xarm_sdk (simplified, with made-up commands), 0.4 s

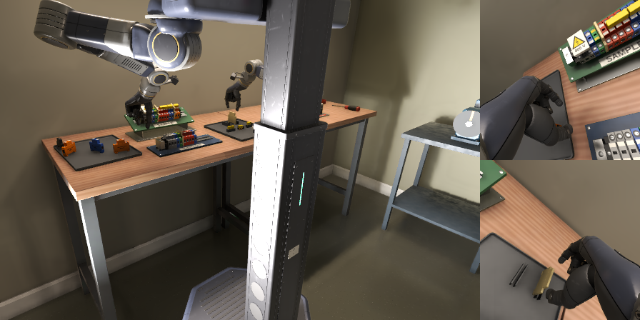R 557 -355 912, 4 0 -100, 100 7 4, 33, tips 15 13 124, 16 79 125, 6 44 74, -10 40 66, -22 39 60. L 479 150 922, 4 2 -100, -97 -24 -4, 22, tips 15 -21 124, 15 -73 125, 6 -43 74, -10 -41 65, -21 -39 59. Base. Camera -579 570 1235, 70 -60 -39, -65 -76 3
right.set_servo_cartesian([557.3, -354.9, 911.8, 177.8, -0.1, 94.0])
right.set_gripper_position(293)
right.move_thumb(14.6, 13.3, 124.3)
right.move_index(15.5, 79.3, 125.4)
right.move_middle(5.9, 43.5, 73.8)
right.move_ring(-10.0, 40.2, 66.0)
right.move_little(-21.5, 38.6, 59.6)
left.set_servo_cartesian([478.8, 150.0, 921.9, -177.7, 0.4, -76.2])
left.set_gripper_position(196)
left.move_thumb(15.1, -20.9, 124.4)
left.move_index(15.3, -72.8, 125.5)
left.move_middle(6.3, -43.3, 74.0)
left.move_ring(-9.6, -40.7, 65.2)
left.move_little(-20.9, -39.0, 59.4)
base.move(0.0, 0.0, 0.0)

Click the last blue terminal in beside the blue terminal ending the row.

right.set_servo_cartesian([557.4, -354.9, 911.6, 177.8, -0.1, 94.0])
right.set_gripper_position(298)
right.move_thumb(14.7, 13.2, 124.3)
right.move_index(15.7, 79.2, 125.4)
right.move_middle(5.7, 43.4, 73.1)
right.move_little(-21.3, 38.5, 59.6)
left.set_servo_cartesian([512.3, 242.1, 922.6, -177.9, 0.4, -66.4])
left.set_gripper_position(200)
left.move_thumb(15.2, -21.0, 124.4)
left.move_index(15.2, -72.6, 125.4)
left.move_middle(6.2, -43.6, 73.8)
left.move_ring(-9.6, -39.7, 66.4)
left.move_little(-20.6, -39.0, 59.4)
